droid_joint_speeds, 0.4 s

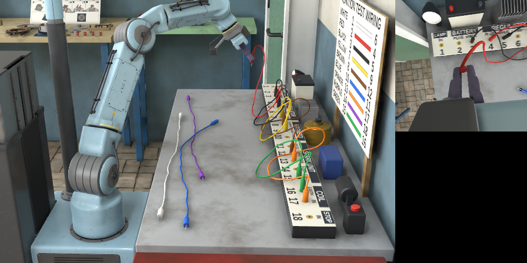R joints -72 31 -35 62 -30 79 18, 504 436 156, 58 -2 -82, 8 -99 8, 10. Torso joints 275. Base. Camera 412 -1302 597, -5 92 -38, 100 4 -1

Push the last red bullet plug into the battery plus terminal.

[0.18, 0.26, 0.00, 0.05, 0.19, -0.63, 0.48, 1.00, 0.000, 0.000, 0.000, 0.000]
